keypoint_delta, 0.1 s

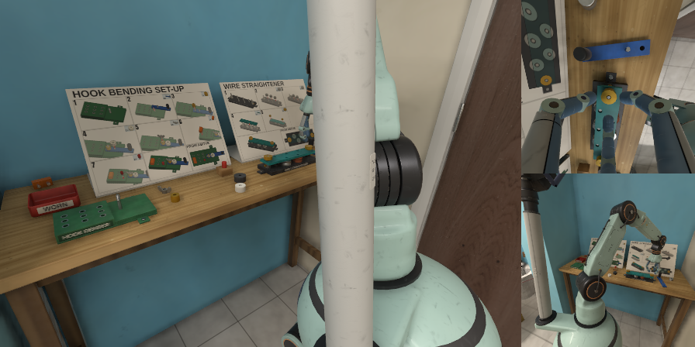R 189 272 956, 0 100 8, 22 8 -97, 39, tips 0 -28 146, 24 14 147, -23 14 147. Base. Camera 364, 1 41 91, 100 -2 0

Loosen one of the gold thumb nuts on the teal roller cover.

R498510506498504491502497483t500499500i502501500m499501500 B500500500
